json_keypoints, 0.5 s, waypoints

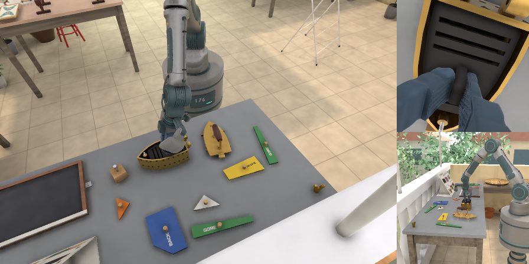R 502 -270 80, 2 -29 -96, 100 7 0, 11. Base. Camera 1075 -297 793, -64 18 -75, 32 95 -4
{"arm": {"points": [499.7, -234.8, 194.5, 486.5, -270.8, 79.7, 517.7, -268.5, 79.7]}, "base": [0.0, 0.0, 0.000]}

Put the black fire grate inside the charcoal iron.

{"arm": {"points": [499.5, -234.7, 182.3, 491.9, -270.3, 67.5, 511.8, -268.8, 67.5]}}
